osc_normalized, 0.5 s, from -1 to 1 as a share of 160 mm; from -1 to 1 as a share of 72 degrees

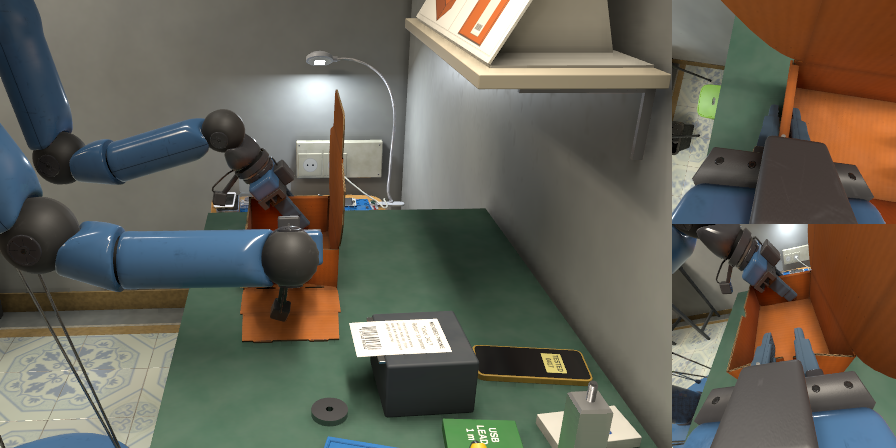R 560 -42 72, 0 94 -33, 100 1 1, 30. L 581 156 27, 60 8 -80, 0 -99 -10, 17. Base. Camera 562 -1062 542, 7 92 -40, 100 -7 1

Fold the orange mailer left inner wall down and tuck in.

[0.033, -0.372, 0.173, -0.280, -0.105, -0.071, 0.56, 0.001, -0.010, 0.092, -0.097, 0.003, -0.003, 0.77, -0.001, -0.002, -0.001]
